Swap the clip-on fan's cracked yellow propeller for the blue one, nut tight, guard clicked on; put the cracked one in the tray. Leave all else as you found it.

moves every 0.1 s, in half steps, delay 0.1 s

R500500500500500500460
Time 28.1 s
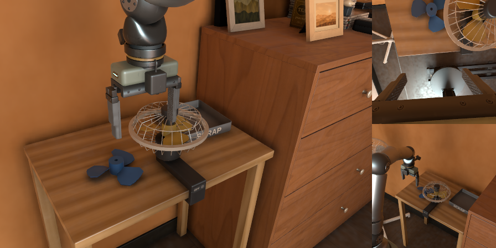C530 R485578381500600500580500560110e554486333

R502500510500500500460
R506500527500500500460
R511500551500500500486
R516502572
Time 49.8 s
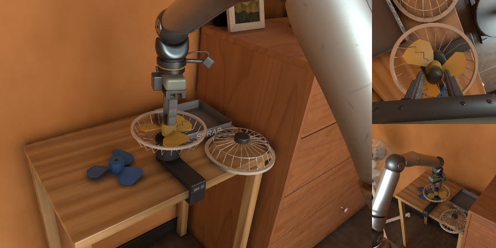C530 R494598426500600500521500402039e534502354

hold
R500500500500500500461
hold
hold
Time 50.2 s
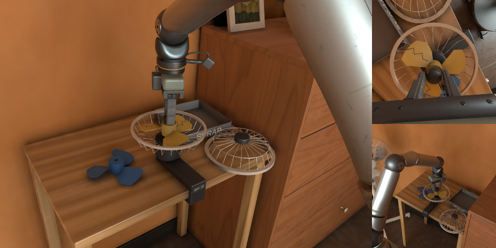C530 R494598426500600500517500401029e534502353

hold
R500500500500492500500
R500500500500454500500
R500500500500412500500
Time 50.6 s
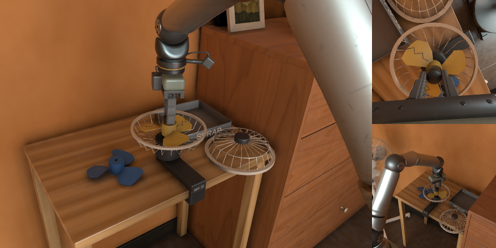C530 R494598426500600500525500403028e534502353

R500500500500394500500
R500500500500392500500
R500500500500390500500
R500500500500390500500
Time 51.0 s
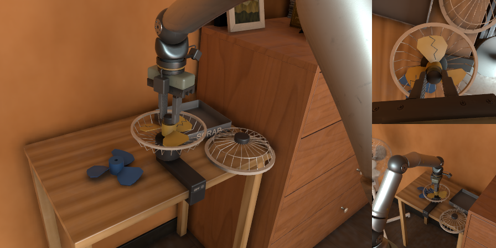C530 R494597426500600500586500450028e538502356

R500500500500392500500
R500500500500392500500
R500500500500392500500
R500500500500390500500
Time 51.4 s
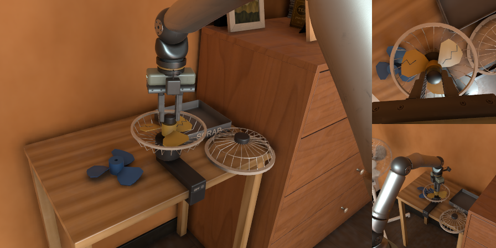C530 R494597426500600500595500531028e543501360

R500500500500390500500
R500500500500392500500
R500500500500392500500
R500500500500390500500
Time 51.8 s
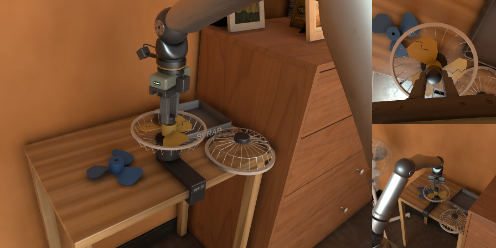C530 R494597426500600500541500591028e548502363

R500500500500390500500
R500500500500392500500
R500500500500392500500e528510523
R500500500500390500500
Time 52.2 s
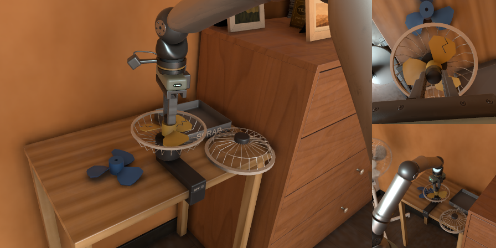C530 R494597426500600500459500591028e553503367

R500500500500392500500
R500500500500392500500
R500500500500390500500
R500500500500398500500
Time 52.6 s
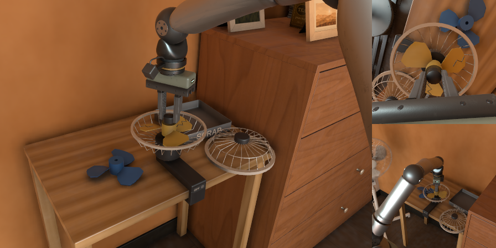C530 R494597426500600500405500531028e558505371

R500500500500438500500
R500500500500480500500
hold
hold
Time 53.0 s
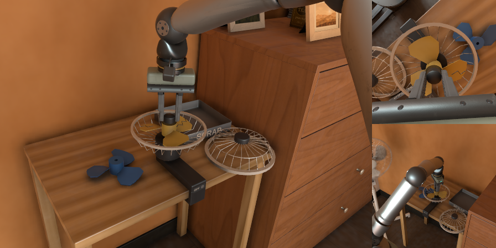C530 R494597426500600500400500493028e561507374

R500500500500500500510
hold
hold
hold
R500500500500526500500
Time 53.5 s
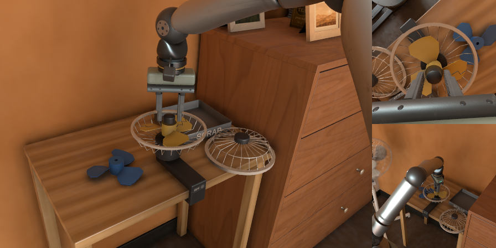C530 R494597426500600500400500493038e561507374

R500500500500570500500
R500500500500600500500
R500500500500608500500
R500500500500608500500
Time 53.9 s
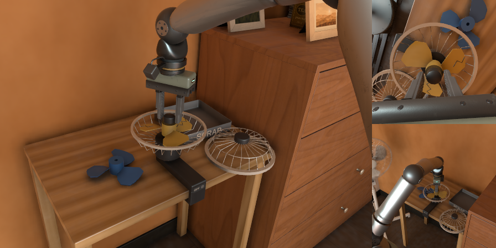C530 R494597426500600500412500547038e558505371

R500500500500608500500
R500500500500610500500
R500498500500610500500
R500500500498608500500
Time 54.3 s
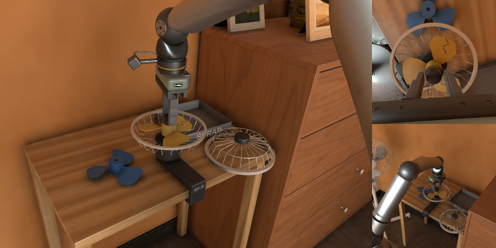C530 R494597426500600501476499597038e553503367

R500500500498608500500
R500500500500608500500
R500500500500608500500
R500500500500608500500
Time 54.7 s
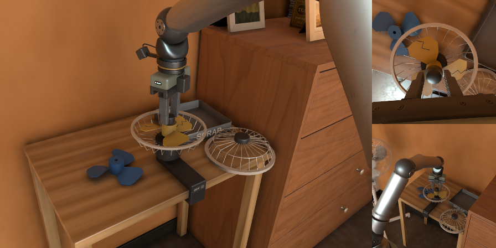C530 R494597426500600500556500583038e548502363

R500500500500610500500
R500500500500610500500
R500500500500608500500
R500500500500608500500e483500489
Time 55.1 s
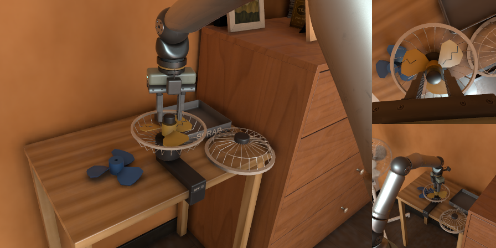C530 R494597426500600500599500514038e543501359

R500500500500608500500
R500500500500608500500
R500500498500610500500
R500502500500610500500
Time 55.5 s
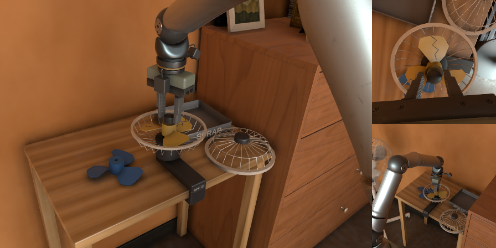C530 R494597426500600500577500436038e539501356

R500502500500608500500
R500500500500584500500
R500498500500540500500
hold
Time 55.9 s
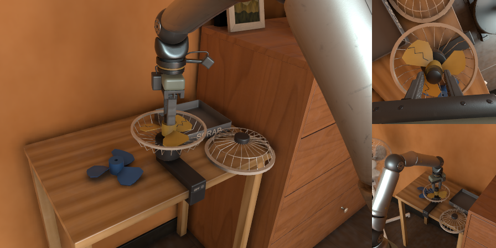C530 R494597426500600500518500402038e534502353

hold
R500500500500498500461
hold
hold
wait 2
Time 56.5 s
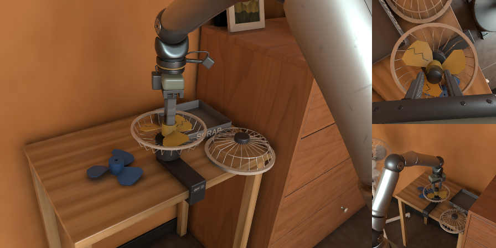C530 R494597426500600500518500402038e534502353

hold
hold
hold
R500500500500476500500
R500500500500432500500
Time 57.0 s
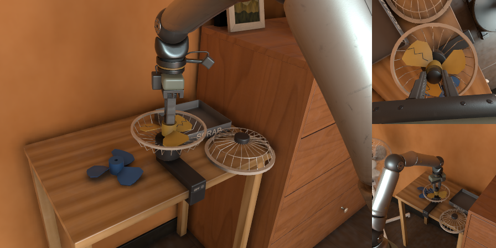C530 R494597426500600500518500402029e534502353

R500500500500402500500
R500500500500392500500
R500500500500390500500
R500500500500390500500
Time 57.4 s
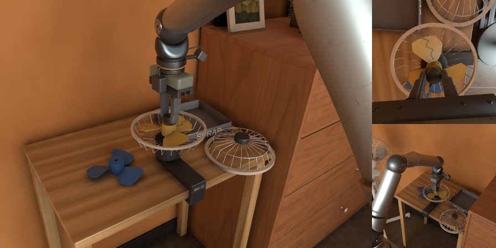C530 R494597426500600500574500433029e538501355

R500500500500390500500
R500500500500392500500
R500500500500392500500
R500500500500390500500
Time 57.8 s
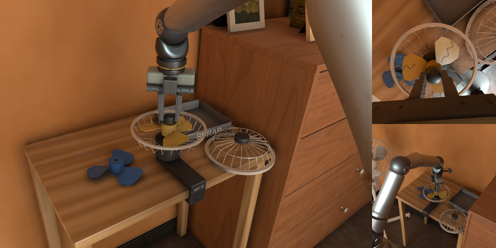C530 R494597426500600500599500510029e543501359

R500500500500390500500
R500500500500392500500
R500500500500392500500
R500500500500390500500
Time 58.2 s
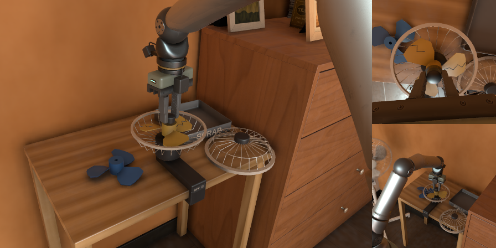C530 R494597426500600500559500581029e547502362

R500500500500390500500e528506523
R500498500500392500500
R500498500500392500500
R500496500500392500500
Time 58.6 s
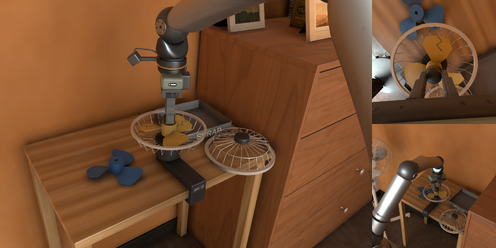C530 R494597426500600500479500598029e553503367

R500496500500390500500
R500496500500390500500
R500494500500392500500
R500494500500392500500
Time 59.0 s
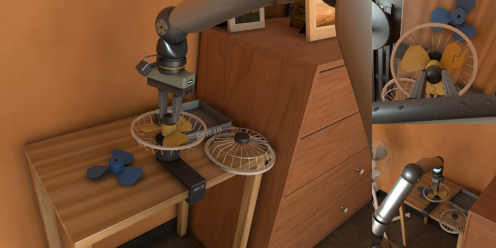C530 R494597426500600500413500550029e558505371

R500494500500416500500
R500500500500460500500
hold
hold
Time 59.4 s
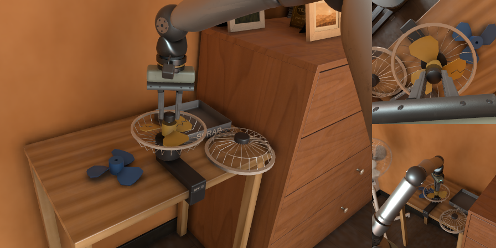C530 R494596426500600500400500493029e561506373

hold
R500490500
R497478497500504500500
R489478486500522500500
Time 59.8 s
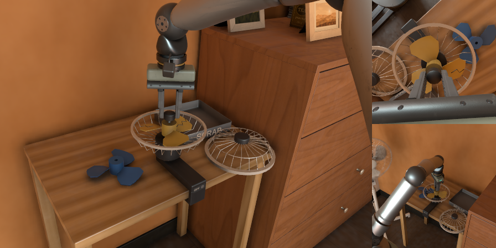C530 R494594426500600500400500493029e561506373

R475486471500544500500
R461500453500558500500
R448514440500564500500
R442526433500568500500
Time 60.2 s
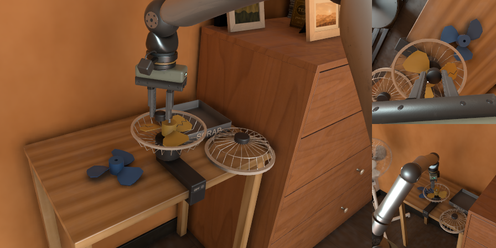C530 R488593418500600500404500528029e557503369

R439528429500568500500
R439530428500568500500
R439532428500568500500
R439534429500568500500
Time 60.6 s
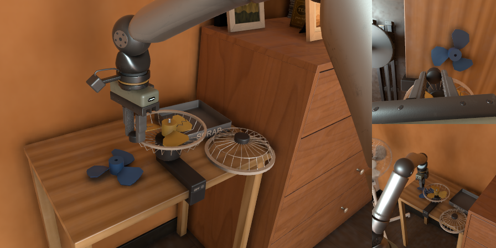C530 R474599402500600500431500573029e547502362

R442540433500568500500
R450552439500570500500
R456562448500566500500
R467568462500552502500
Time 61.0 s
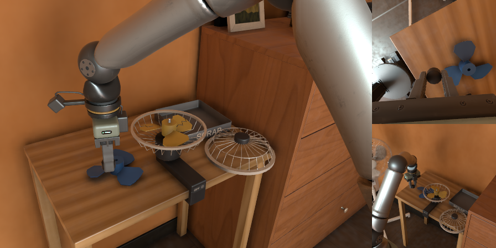C530 R462610388501600500477500597029e534504357

R480570476500538502500
R491562488500524500500
R495552495500512500500
R498540498
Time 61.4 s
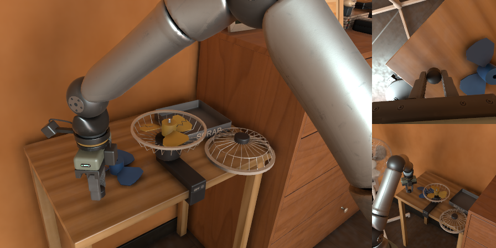C530 R458624383501600500502500600029e525510356

R500528500
R500516500
R500508500
R500504500
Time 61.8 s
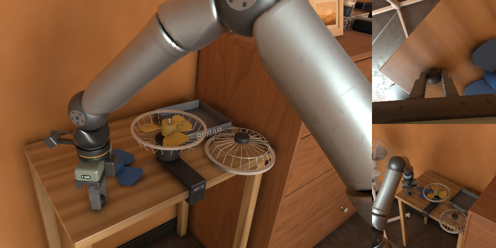C530 R458629383500600500503500600029e522513357

hold
hold
R500500500
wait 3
R500500500500500500519
hold
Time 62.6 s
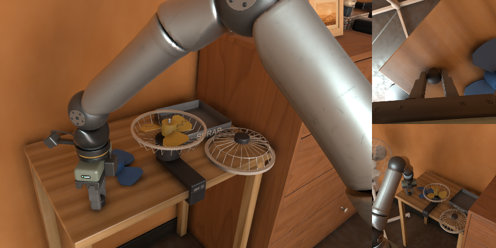C530 R458629383500600500503500600030e522513357

hold
hold
R500490500
R500464500
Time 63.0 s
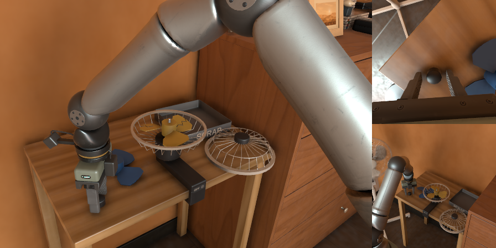C530 R458629383500600500503500600048e522513357

R503438503500504500508
R508418510500512500500
R520412524500524500500
R536418541500538500500
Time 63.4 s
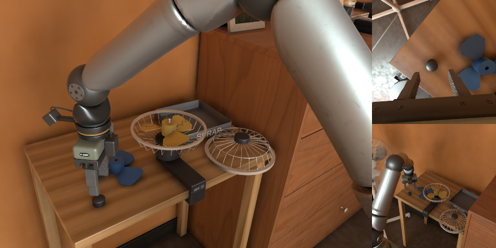C530 R459615385500600501510499600056e527507354

R549432557498548500500
R556450567498550500500
R562462574500550500500
R564470574500548500500
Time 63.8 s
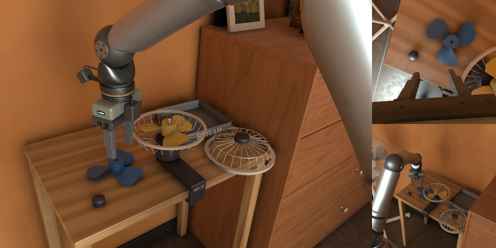C530 R470601398500600500544500590056e536501353

R564470576500548500500
R564474576500550498500
R561478571500550498500
R555486564500548500500
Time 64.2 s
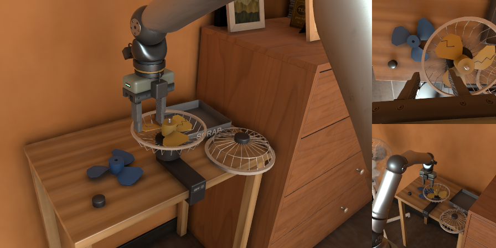C530 R485594415500600500575500566056e542499355

R547500553500546500500
R533518540502540500500
R520532524502528500500
R508536510500512500500
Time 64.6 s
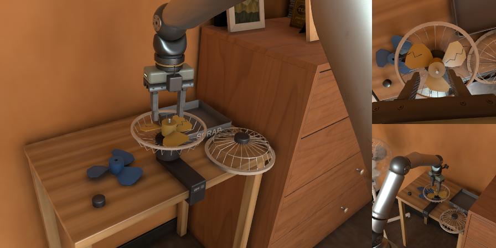C530 R494596425500600500592500539056e543500358

R503534503
R500522500500500500500
R500510500500500500460
R500504500500500500460
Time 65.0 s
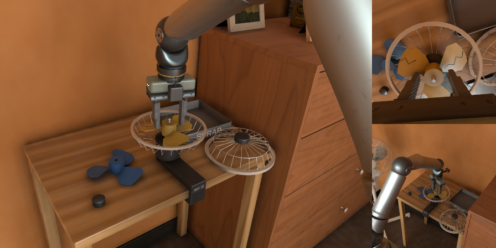C530 R494602426500600500593500536056e542503361

R500502500500500500460
R500502500500500500490
R500502500500500500490
R500502500500500500490
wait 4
R500478500
R500452500
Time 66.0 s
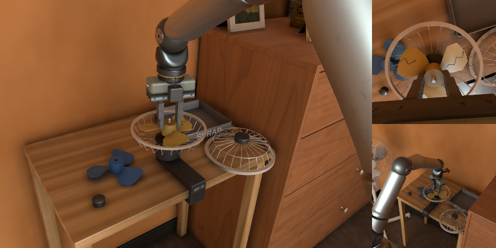C530 R494602426500600500593500536035e542503361

R500434500
R500434502
R506452517
R513472538
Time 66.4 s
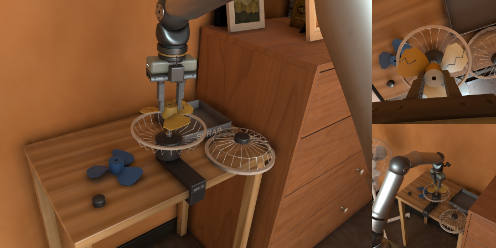C530 R495588427500600500593500536035e544499357

R520492561
R526502578
R530512590
R531514593
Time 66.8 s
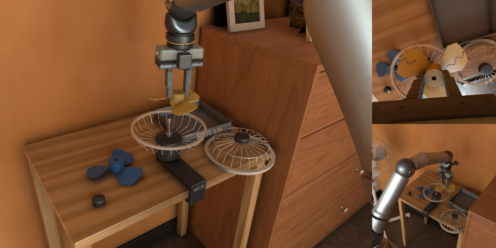C530 R499587441500600499593500536035e544504364

R531516593
R531520592
R530528590
R527538584
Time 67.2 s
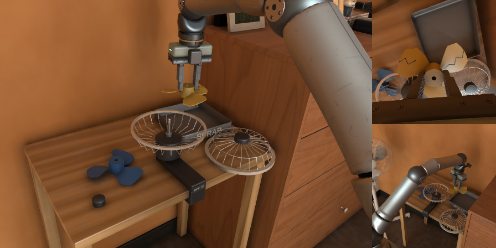C530 R507591462500600499593500536035e544518379

R522552571
R516562554
R509562533
R506558519
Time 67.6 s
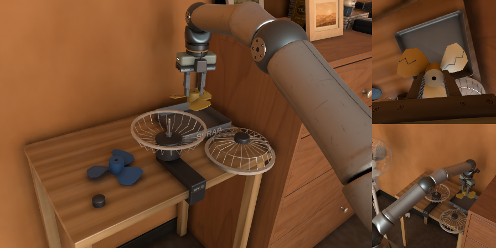C530 R511603476500600499593500536035e544538391

R505548511
R501540506
R500528502
R500520500
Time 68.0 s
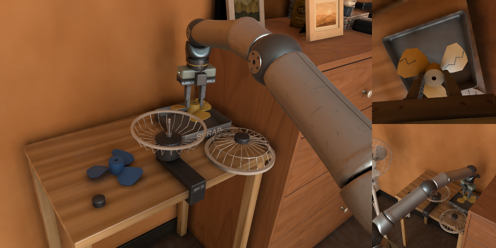C530 R512613478500600500593500536035e544545394

hold
hold
hold
hold
R500504500
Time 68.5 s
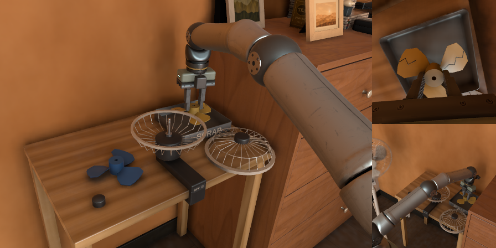C530 R512615478500600500593500536035e544546394

R500510500
R500528500
R500544500
R500542500
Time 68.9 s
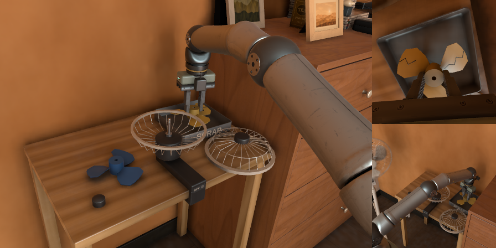C530 R512618478500600500593500536035e544547394

R500528500
R500512500
hold
R500502500
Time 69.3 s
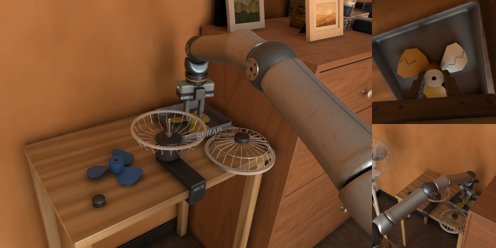C530 R512624478500600500593500536035e544549395

hold
R500502500500500500521
hold
hold
hold
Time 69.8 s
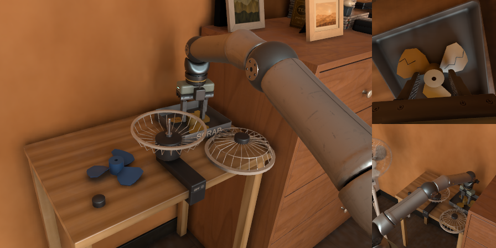C530 R512625478500600500593500536056e544549395

R500496500
R500482500
R498460500500498500500
R494434493500492500500
R488416482500484500500
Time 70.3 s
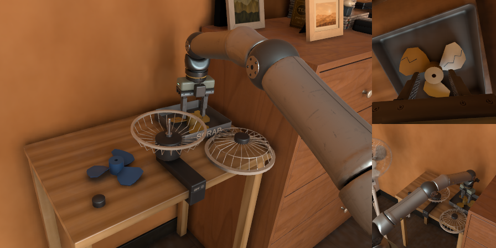C530 R512620478500600500593500536056e544547395

R472414465500468500500
R457428446500456500500
R445450428500450500500
R439470417500450500500
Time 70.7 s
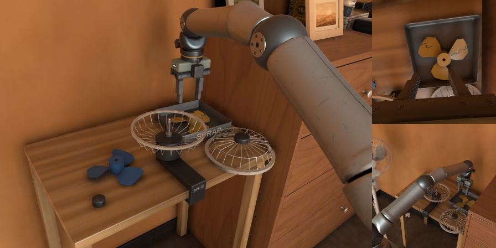C530 R506603470500600500583500557056e543534388

R434484414500450498500
R431486413500450500500
R434490414500452500500
R433490412500452500500
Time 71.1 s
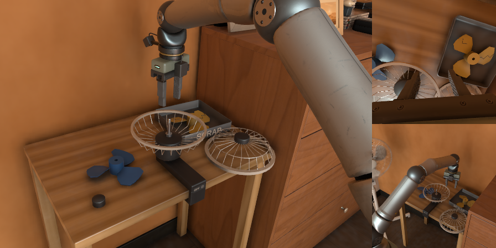C530 R491598452500600500555500584056e540520377

R431490413500450500500
R434492414498450500500
R434498416498450500500
R437510418500450498500
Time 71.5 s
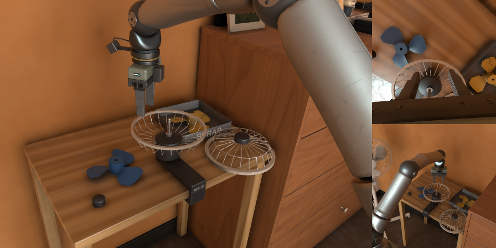C530 R476596432500600500519500598056e536512369

R445534428500450500500
R457558444500454500500
R471568463500466500500
R483566477500478500500
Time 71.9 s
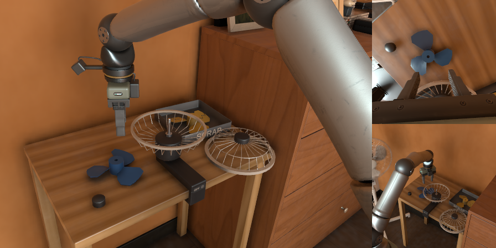C530 R464603417500600500482500598056e532512365

R493558489500488500500e494522518
R497546497498494500500e496520517
R500532500e496514509
R498520498500498502500
